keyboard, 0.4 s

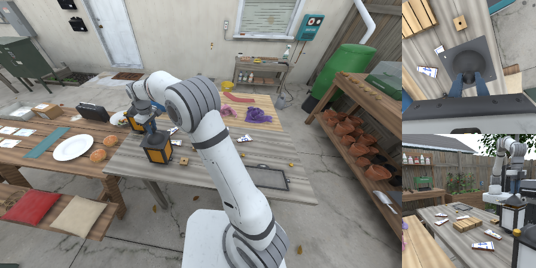R -256 494 506, 1 100 1, -41 1 -91, 25. Base. Camera 760, 0 72 69, 100 0 0

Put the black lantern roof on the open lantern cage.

> f9 x8
